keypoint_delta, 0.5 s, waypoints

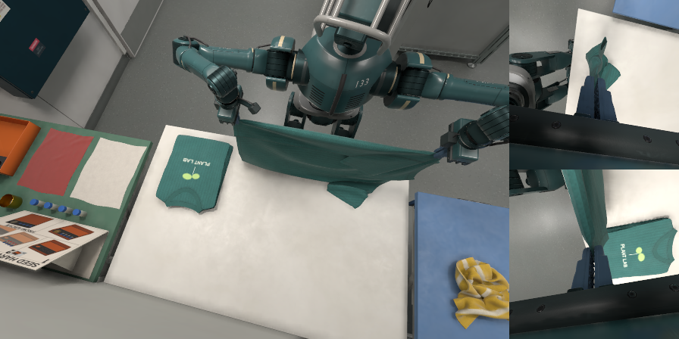R -105 704 448, 3 99 10, -23 10 -97, 4. L 514 707 307, 3 99 10, -23 11 -97, 3. Base. Camera 1886, -6 93 35, 100 6 0

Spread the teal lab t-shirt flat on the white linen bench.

R493438466489505454491497463 L492438467492497462490505454 B500500500
